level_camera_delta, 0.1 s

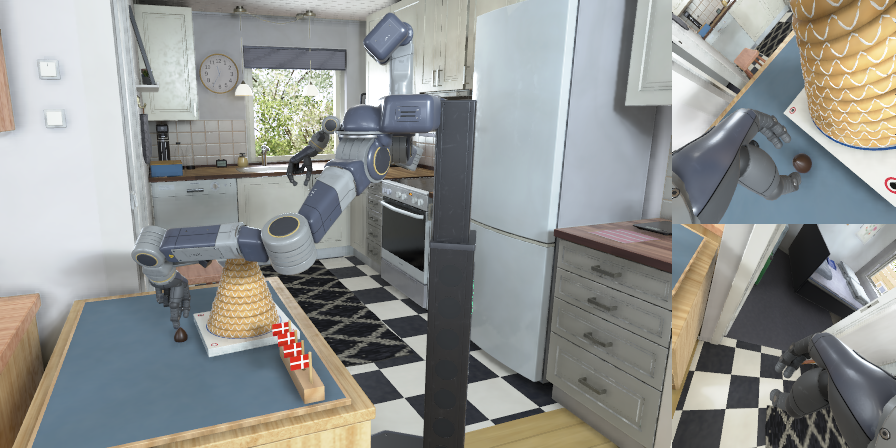R -133 257 1804, -1 100 0, -100 -1 8, 23, tips 15 28 124, 24 66 125, 6 65 125, -10 40 66, -22 39 60. L -376 478 1096, -1 100 0, 8 0 -100, 43, tips 15 -18 124, 24 -75 125, 6 -76 125, -10 -40 66, -21 -39 60. Base. Camera 547, 0 22 97, 100 1 0

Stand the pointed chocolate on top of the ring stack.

R500500500500500500499t500500500i500500500m500500500r500500499l500500500 L500507500500501500500t500500500i500501500m500500500r500500500l500499500 B500500500
